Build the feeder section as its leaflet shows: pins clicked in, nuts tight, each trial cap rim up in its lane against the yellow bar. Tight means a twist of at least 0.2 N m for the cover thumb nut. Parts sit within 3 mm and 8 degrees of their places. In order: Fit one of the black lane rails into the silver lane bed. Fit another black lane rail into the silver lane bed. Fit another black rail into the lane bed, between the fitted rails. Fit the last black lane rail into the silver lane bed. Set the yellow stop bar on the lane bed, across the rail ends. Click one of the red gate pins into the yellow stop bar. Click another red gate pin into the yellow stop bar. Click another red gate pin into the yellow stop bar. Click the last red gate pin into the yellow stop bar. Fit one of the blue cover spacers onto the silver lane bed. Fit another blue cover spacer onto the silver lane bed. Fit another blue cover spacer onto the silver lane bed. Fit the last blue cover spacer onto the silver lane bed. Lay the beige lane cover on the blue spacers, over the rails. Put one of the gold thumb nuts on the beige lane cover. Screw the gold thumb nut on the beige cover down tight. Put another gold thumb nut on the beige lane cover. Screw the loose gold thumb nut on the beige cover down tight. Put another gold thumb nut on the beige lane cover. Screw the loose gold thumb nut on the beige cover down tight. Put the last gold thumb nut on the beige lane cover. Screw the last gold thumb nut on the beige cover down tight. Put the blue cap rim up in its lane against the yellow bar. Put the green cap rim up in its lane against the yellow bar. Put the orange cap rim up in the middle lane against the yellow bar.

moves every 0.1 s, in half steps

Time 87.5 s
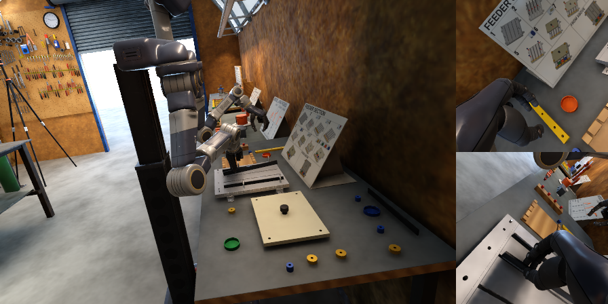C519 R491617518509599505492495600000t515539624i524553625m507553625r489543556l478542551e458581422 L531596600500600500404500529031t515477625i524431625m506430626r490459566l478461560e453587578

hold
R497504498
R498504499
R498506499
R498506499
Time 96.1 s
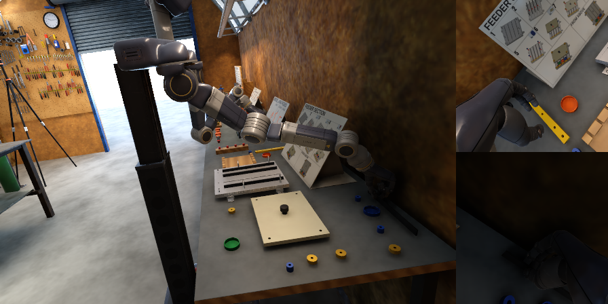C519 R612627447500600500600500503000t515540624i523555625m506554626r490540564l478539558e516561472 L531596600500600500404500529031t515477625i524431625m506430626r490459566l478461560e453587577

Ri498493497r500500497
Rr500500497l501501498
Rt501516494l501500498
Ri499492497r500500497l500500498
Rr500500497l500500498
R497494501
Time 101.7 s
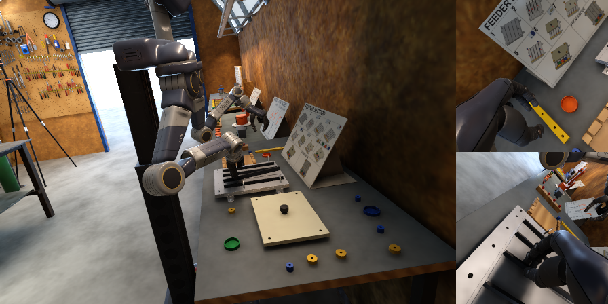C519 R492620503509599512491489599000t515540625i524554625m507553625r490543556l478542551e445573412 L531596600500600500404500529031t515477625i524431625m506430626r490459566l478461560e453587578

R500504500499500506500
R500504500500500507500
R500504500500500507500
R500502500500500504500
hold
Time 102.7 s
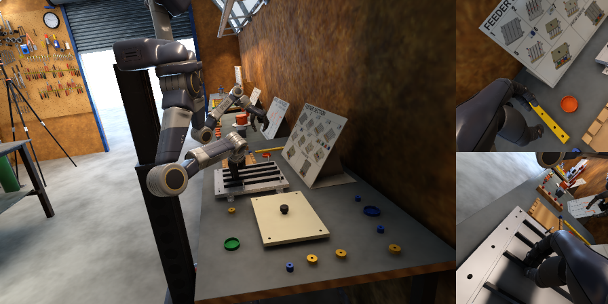C519 R492621504502599511491489599000t515540625i524554625m505554625r490543556l478542551e446575414 L531596600500600500404500529031t515477625i524431625m506430626r490459566l478461560e453587578

Rt500504499i500498500m501497499
Rt500499500i500501500m501500500
Rt500497500i500502500m501502499
Rt500496500i500503500m500503499
Rt500495500i500504500m500504499
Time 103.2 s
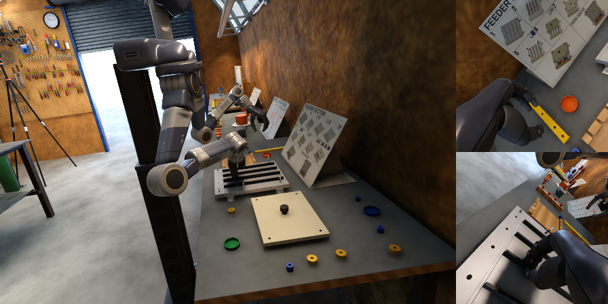C519 R492621504502599511491489599004t515538624i524558626m507557625r490543556l478542551e446575414 L531596600500600500404500529031t515477625i524431625m506430626r490459566l478461560e453587578

Rt500490500i500506500m500507500r500499504l501499504
Rt500490500i500504500m500505500r500499503l500499503
Rt500490500r500498506l501498505
Rr500499504l500499502
R499496497t500494501i499500500l500500502 L498498499500502500500
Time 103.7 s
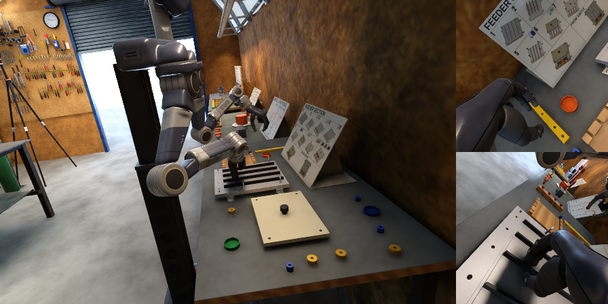C519 R492621504502599511491489599018t515530623i524562625m507563625r490541562l478540556e446575414 L531596600500600500404500530031t515477625i524431625m506430626r490459566l478461560e453587578

R500474496500502500500r500500502l500500502 L504494500500508500500
R503448490500506500500t500495501i500506500m499505500r500500502 L511492502500518500500
R520440466500518500500t500498500r500500502l501500502e484488488 L517498503500526500500
R538444439497530501500t501500500r500500502l501500502e471480483 L520504505500530500500
R546454425497536501500t500501500 L523510504500534500500
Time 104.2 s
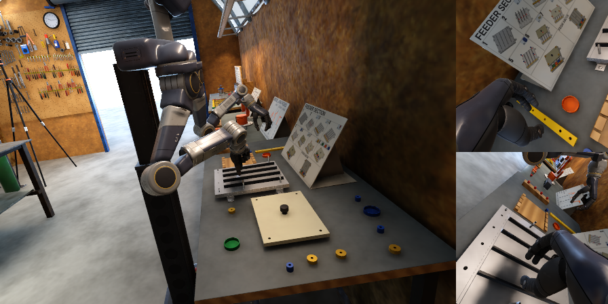C519 R498608494504599510508490599028t515525624i524568625m506568625r490541565l479539559e443572412 L536597601499600500413499549031t515477625i524431625m506430626r490459566l478461560e455584587

R551464421497538501500t500501500r500500501 L523514504501534498500
R553472418496538502500 L523516504499534497500
R553476418496538502500 L523516504498536499500
R553478418496538502500e483500509 L523518504500536500500
R553482418496536502500e493504508 L522520506501534498500
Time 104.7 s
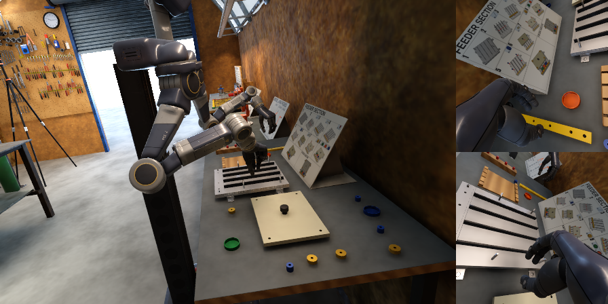C519 R513600471504600505543493590028t515525624i524568625m506568625r490541566l479539559e434570414 L543602602500600500434500575031t515477625i524431625m506430626r490459566l478461560e462579598

R553484418497536501500e501508510 L522522506501534498500
R553484418497538501500e510512511 L521522503500534500500
R553484418496538502500e519512507 L520524502500534500500
R553488418498538503500e526510499 L519526504500534500500
R554490416498538503500e530506492 L519528504500534500500
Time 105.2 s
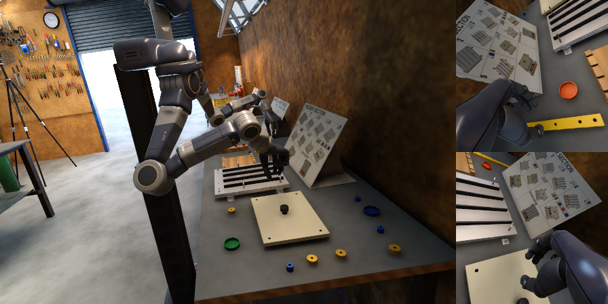C519 R527597448503600503572496569028t515525624i524568625m506568625r490541566l479539559e437573415 L549609603499600500462500593031t515477625i524431625m506430626r490459566l478461560e471572605

R553490418496536502500 L517528503501534498500
R550492423497534501500 L514528504501532498500
R546496430497532501500 L510528503500528500500
R537498441499526502500 L506526501500522500500
R528500452499520502500 L504524500500518500500
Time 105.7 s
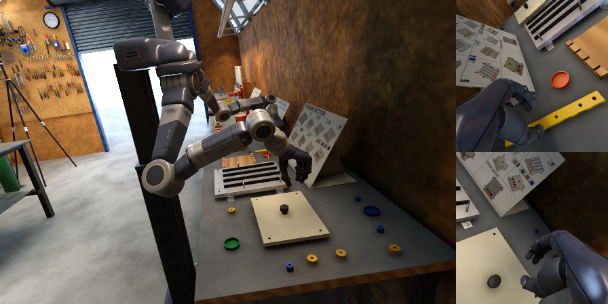C519 R540595429500600501589499546028t515525624i524568625m506568625r490541566l479539559e445572411 L553617604500600500488500599031t515477625i524431625m506430626r490459566l478461560e481566607

R520504466498516499500 L502518501501514498500
R513508478498512499500 L498514499501510498500
hold
R499500497 L497500501500502500500
hold
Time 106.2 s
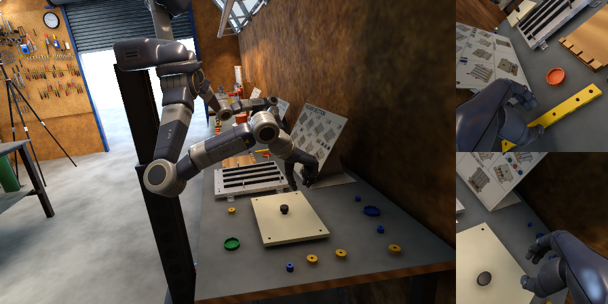C519 R542597425500600500592500540028t515525624i524568625m506568625r490541566l479539559e447572410 L553619604500600500494500600031t515477625i524431625m506430626r490459566l478461560e484565607

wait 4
R497500501
hold
hold
hold
L501514503
L501528505
L500532504
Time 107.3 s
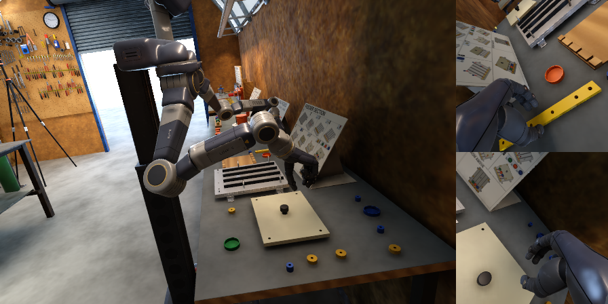C519 R542597425500600500592500540028t515525624i524568625m506568625r490541566l479539559e447572410 L553623605500600500494500600031t515477625i524431625m506430626r490459566l478461560e485564607

L500530500500498500500
L498526499
L497518498
L497508498
hold
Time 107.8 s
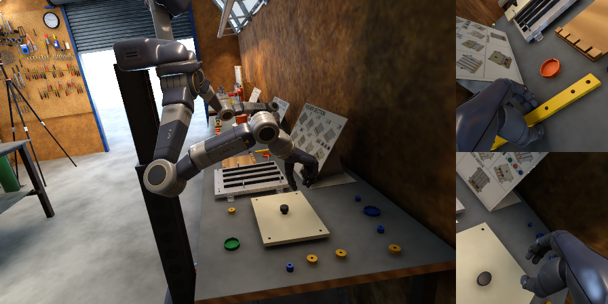C519 R542597425500600500592500540028t515525624i524568625m506568625r490541566l479539559e447572410 L553628605500600500493500600031t515477625i524431625m506430625r490459566l478461560e486565605

hold
Lt500494500i500505500m501505500
hold
Lt500494500i500505500m500505500
Lt500493500i500505500m500506500
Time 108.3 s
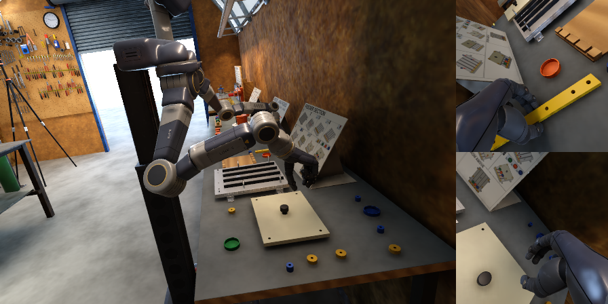C519 R542597425500600500592500540028t515525624i524568625m506568625r490541566l479539559e447572410 L553628605500600501493499600023t515473625i524436625m506436626r490459566l478461560e486565605

Li500505500
Lt500492499i500506500m500506500
L498502499t501492498i499502499m500503499
Lt502483495i498506498m499506497r500500498l501500498
Lt503475491i498509496m499509495r500500497
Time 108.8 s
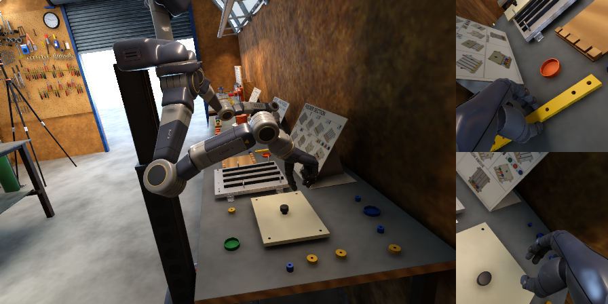C519 R542597425500600500592500540028t515525624i524568625m506568625r490541566l479539559e447572410 L553628605500600501493499600017t515471625i524439626m506439626r490459565l479461558e486565605

Lt503474491i498511496m499511495r500500497l501500497
Lt502475491r500500497
Li498512496r500500497l500500498
Lr500500497l500500498
hold
Lr500499497l500499498
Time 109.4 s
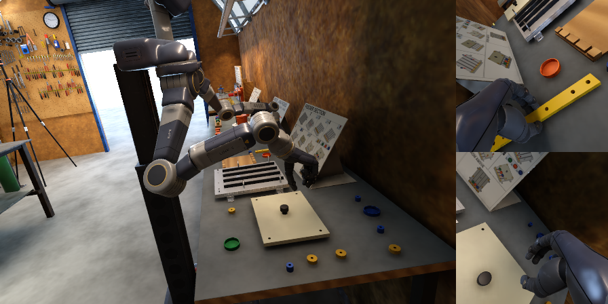C519 R542597425500600500592500540028t515525624i524568625m506568625r490541566l479539559e447572410 L553628605500600501493499600016t515470625i523438625m506439625r490460560l479460555e486565605

L498488499
L498468499r500499497l500499498
L498444499e491490516
L498426499
L496422500r500499499l500499499
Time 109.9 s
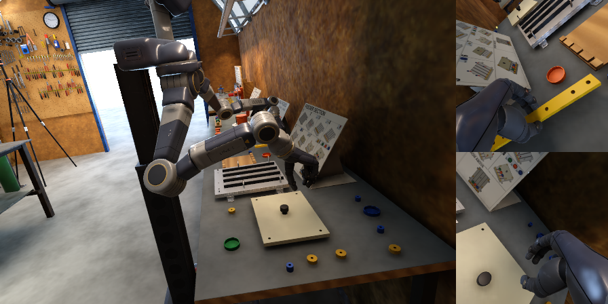C519 R542597425500600500592500540028t515525624i524568625m506568625r490541566l479539559e447572410 L553618605500600501493499600016t515470625i523438625m506438626r490459557l478459552e484563608

L496430500
L498440499
L500448500
L498460499
L497472501
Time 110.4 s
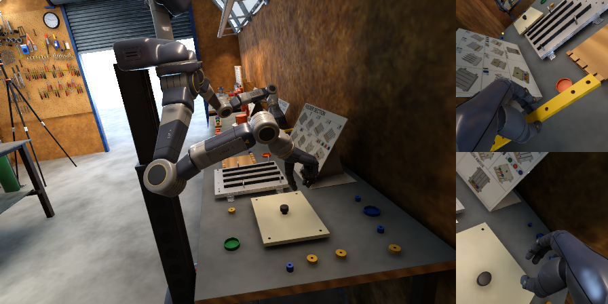C519 R542597425500600500592500540028t515525624i524568625m506568625r490541566l479539559e447572410 L553603605500600500493500600016t515470625i523438625m506438626r490458556l478458551e484561610

L497482501
hold
hold
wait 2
L498498499t501476492m499512495r499499499
hold
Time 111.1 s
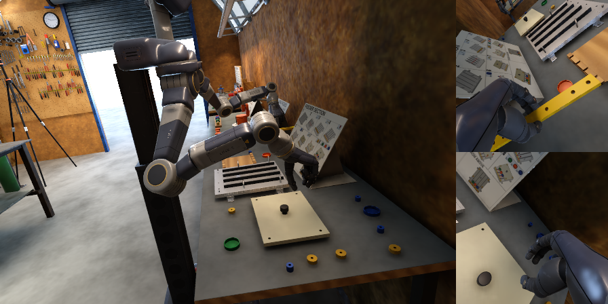C519 R542597425500600500592500540028t515525624i524568625m506568625r490541566l479539559e447572410 L553600605500600500493500600016t514470625i523438625m506438626r490458556l478458551e484561611

L501498498
hold
L498498499
hold
hold
B494501500
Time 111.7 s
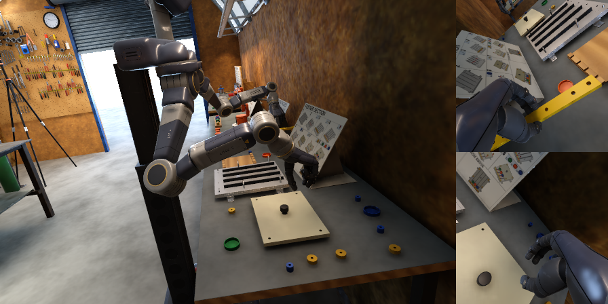C519 R542597425500600500592500540028t515525624i524568625m506568625r490541566l479539559e447572410 L554600605500600500493500600016t514470625i523439625m505438626r489457556l478458551e484560611

B482501500
B468501500
B456501500
B447501499
B441501499
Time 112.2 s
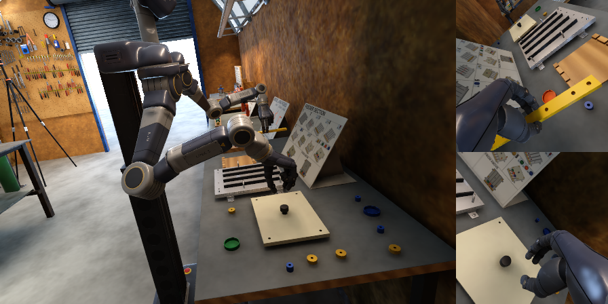C519 R523596424500600500592500540028t515525624i524568625m506568625r490541566l479539559e427572410 L535600604500600500493500600016t514470625i523439625m505438626r489457556l478458551e465561610

B438501500
B438501500
B442501499
B448501499
B456501500
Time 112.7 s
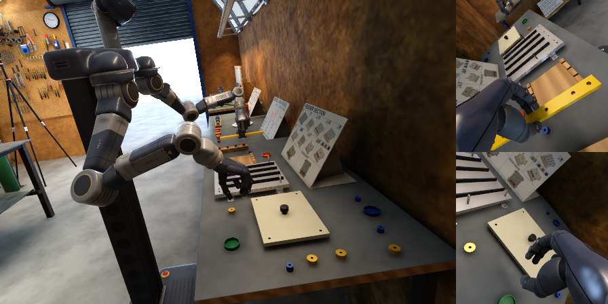C519 R491597423500600500592499540028t515525624i524568625m506568625r490541566l479539559e396572408 L503600602500600500494500600016t514470625i523439625m505438626r489457556l478458551e434560609

B467501500
B480500500
B492500500
hold
hold
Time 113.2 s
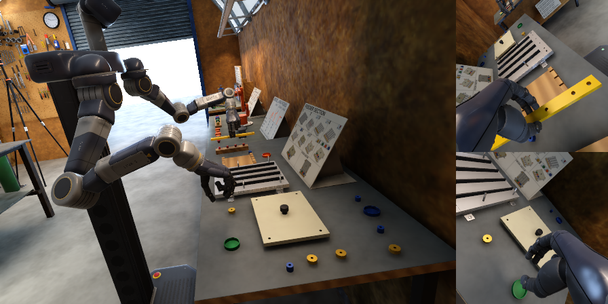C519 R481597422501600500592499540028t515525624i524568625m506568625r490541566l479539559e386572408 L493600602500600500494500600016t514470625i523439625m505438626r489457556l478458551e424560608

hold
hold
hold
hold
hold
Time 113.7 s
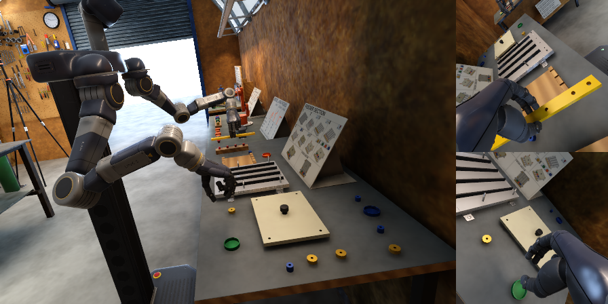C519 R481596422500600500592499540028t515525624i524568625m506568625r490541566l479539559e386572408 L493600602500600500494500600016t514470625i523439625m505438626r489457556l478458551e424561608

hold
hold
L493492484500492500500
L490486466500484500500
L487488448500476500500
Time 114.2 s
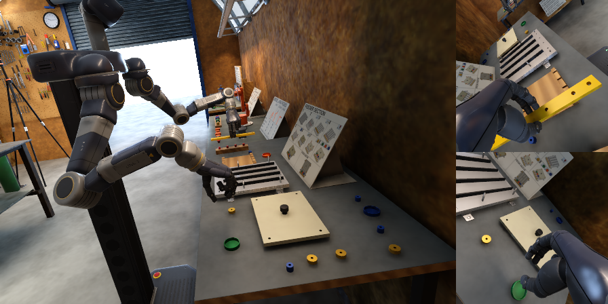C519 R481597422500600500592500540028t515525624i524568625m506568625r490541566l479539559e386572408 L492599599500600500488500599016t513470625i523439625m505438626r489457556l478458551e421563607

L483496434500470500500
L484500425500464500500
L484502421500462500500
L482504420500464500500
L481506422500464500500
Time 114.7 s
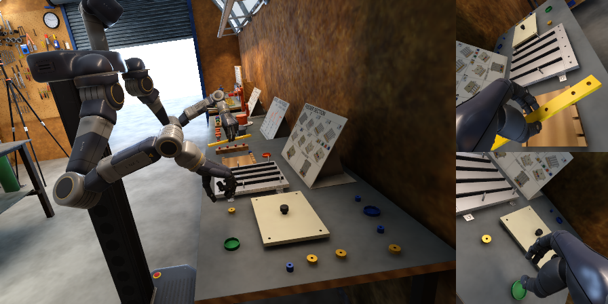C519 R481597422500600500592500540028t515525624i524568625m506568625r490541566l479539559e386572408 L488599579499600501457499590016t513470625i523439625m505438626r489457556l478458551e410577595

L481506422498462499500
L481508422498462499500e459534439
L481508422500464500500
L483510423500464500500t503477492m500512494
L484510421500464500500
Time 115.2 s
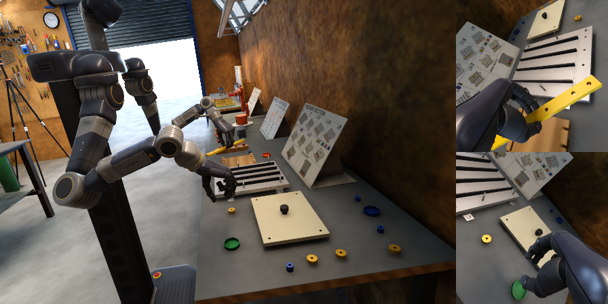C519 R481597422500600500592500540028t515525624i524568625m506568625r490541566l479539559e386572408 L483602557500600500428500569016t514470625i523439625m505438626r489457556l478458551e399586577

L482512420500464500500
L481512422501462498500
L482514424501462498500
L482514424500464500500
L482516424500464500500
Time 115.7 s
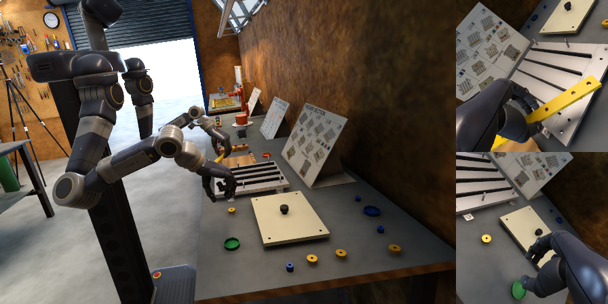C519 R481597422500600500592500540028t515525624i524568625m506568625r490541566l479539559e386572408 L478606536500600500408500540016t514470625i523439625m506439625r489457556l478458551e387588558

L482518424500464500500
L483520427500464500500e484498488
L484522433501466498500
L487524439500468500500
L487524451500474500500e569504576
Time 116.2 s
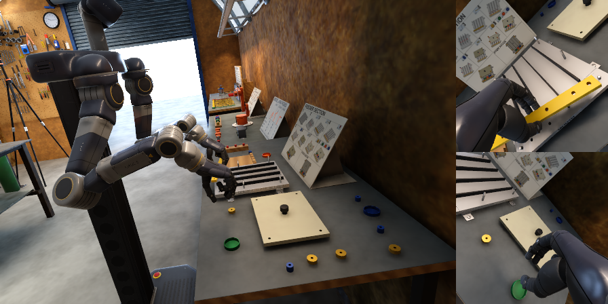C519 R481597422500600500592500540028t515525624i524568625m506568625r490541566l479539559e386572408 L474611515500600500400500509016t514470625i523439625m506439625r489457556l478458551e387588559

L490524466500478500500e572498563
L492520474498484499500e551496535
L495518488498488499500e527496514
L496510495e508498502
Le503500499
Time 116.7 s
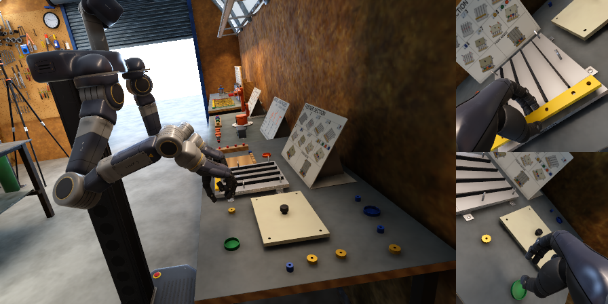C519 R481597422500600500592500540028t515525624i524568625m506568625r490541566l479539559e386572408 L473617510500600500400500495016t514470625i523439625m506439625r489457556l478458551e398588567

hold
L498500503
hold
hold
hold
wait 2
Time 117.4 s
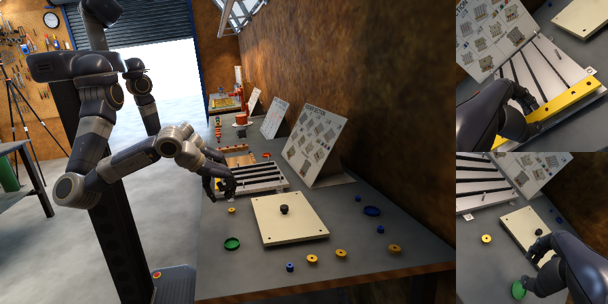C519 R481597422500600500592500540028t515525624i524568625m506568625r490541566l479539559e386572408 L473617510500600500400500495016t514470625i523439625m506439625r489457556l478458551e397588567

L496498502
hold
hold
hold
L498500503498496499500
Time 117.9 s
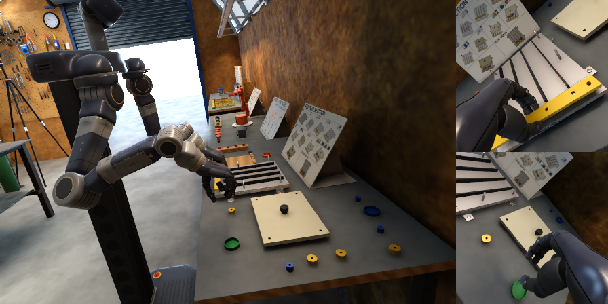C519 R481597422500600500592500540028t515525624i524568625m506568625r490541566l479539559e386572408 L472617510500600500400500495016t514470625i523439625m506439625r489457556l478458551e397588567

L499502502497494501500
L499504502497496501500
hold
hold
hold
L497500501
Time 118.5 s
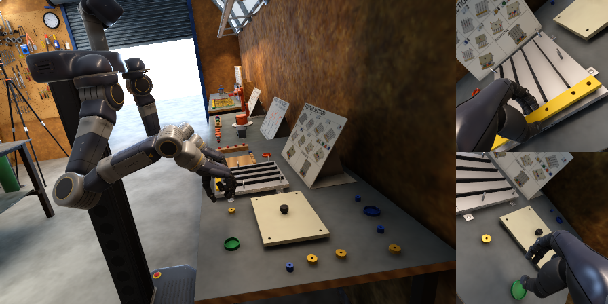C519 R481597422500600500592500540028t515525624i524568625m506568625r490541566l479539559e386572408 L473618510500600498400500493016t514470625i523439625m506439625r489457556l478458551e396588567

L497502501501500498500
L499502502
L499502502
L497504501
L496504502
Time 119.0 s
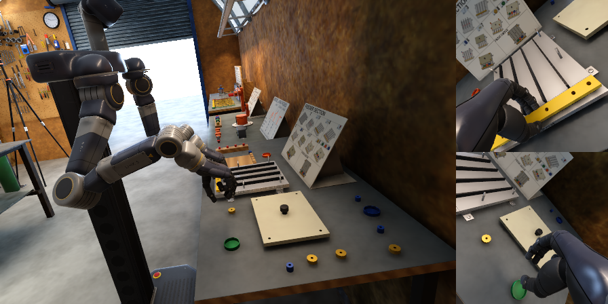C519 R481597422500600500592500540028t515525624i524568625m506568625r490541566l479539559e386572408 L473619509500600499400500493016t514470625i523439625m506439625r489457556l478458551e396588566

L498504503
L499506502
L499508502
L499508502
L496504502
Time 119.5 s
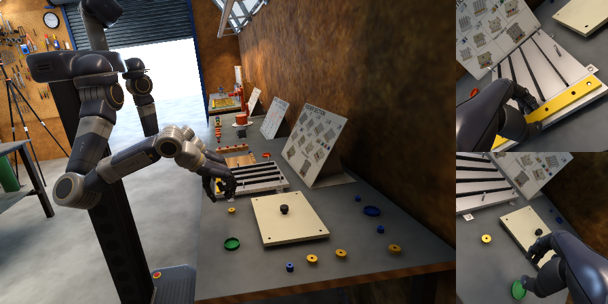C519 R481597422500600500592500540028t515525624i524568625m506568625r490541566l479539559e386572408 L473621510501600499400500493016t514470625i523439625m506439625r489457556l478458551e394588565

L496502502
hold
hold
L499498502
hold
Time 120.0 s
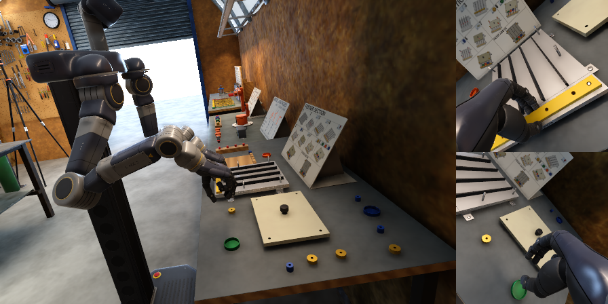C519 R481597422500600500592500540028t515525624i524568625m506568625r490541566l479539559e386572408 L473621510501600499400500493016t514470625i523439625m506439625r489457556l478458551e393589564

hold
L496500502
Lt502479493i499511496m500510495
Lt501490497i499505498m500505498
Lt500501500i500499500m499500500
Lt500502500i500498500m500498500
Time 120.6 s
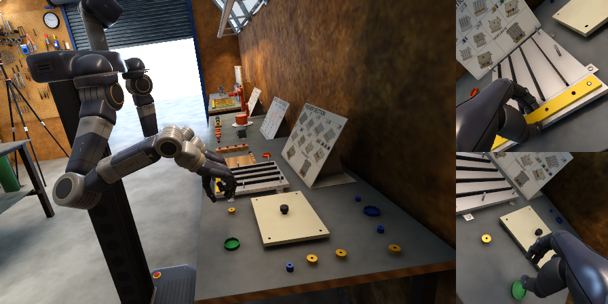C519 R481597422500600500592500540028t515525624i524568625m506568625r490541566l479539559e386572408 L473621510500600499400500493019t514472625i523438625m506438625r489457556l478458551e393589564

Lt500503500i500497500m500497500
Lt500503500i500496500m500496500
Lt500504500i500495500m500495500r500501502l500501501
Lt501502500r500502506l501502505
Lt501500500r500501505l500501503
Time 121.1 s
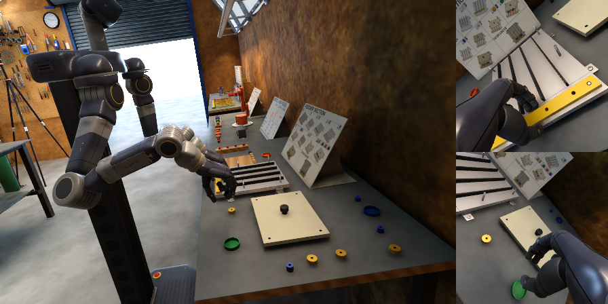C519 R481597422500600500592500540028t515525624i524568625m506568625r490541566l479539559e386572408 L473621510500600499400500493029t514476625i524432625m506432625r490459560l478460554e393589564

Ll501501505
Lr500500502l501501504
L499482506500502500500
L500458512500504500500t500497500i500501500m500501500r500501504l500500502
L503456530498506499500t501494499l500500501
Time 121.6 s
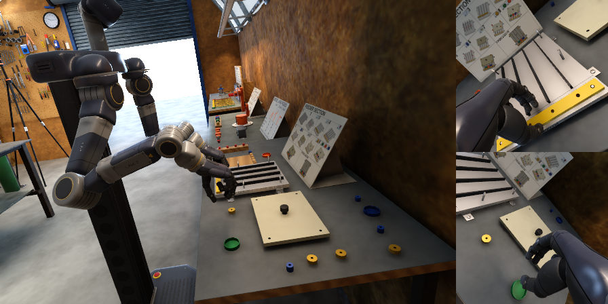C519 R481597422500600500592500540028t515525624i524568625m506568625r490541566l479539559e386572408 L473615511501600499400501495027t515474625i524432625m506432625r490459564l478461559e395588565

L507472555500510500500t500498500e417498428
L509482568500514500500t500495499i500502500m500502500e422492424
L510488582501518498500t500501500i500501500m501500500e452490448
L516488600501518498500i500501500m500501500e479494469
L517490610500520500500m500501500e503500488
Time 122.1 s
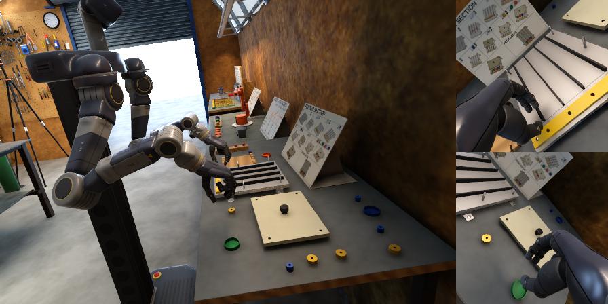C519 R481597422500600501592500540028t515525624i524568625m506568625r490541566l479539559e386572408 L477611533500600498400500509023t515472624i524434625m506433625r490460566l478461559e379587551

L517492612502522501500e521504503
L517492610503522499500e533508519
L517494610501522498500
L515496609500522500500
L517496610500522500500
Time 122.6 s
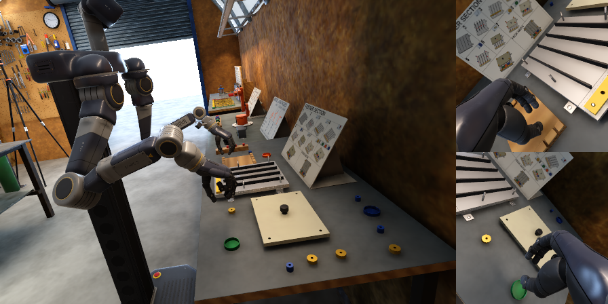C519 R481597422500600500592500540028t515525624i524568625m506568625r490541566l479539559e386572408 L483610563500600499404500530023t515472624i524434625m506434625r490460566l478461559e388589557

L518496608500522500500
L518498608500522500500
L517498610502522501500
L515498609503520499500
L516500607501520498500e535472583
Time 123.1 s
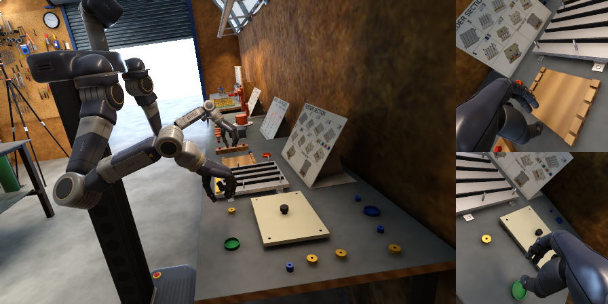C519 R481597422500600500592500540028t515525624i524568625m506568625r490541566l479539559e386572408 L489609593500600500412500548023t515472624i524434625m506434625r490460566l478461559e401586577

L516502607500522500500
L516504602500520500500
L514504594500518500500
L512504579501516498500
L509504563501512498500
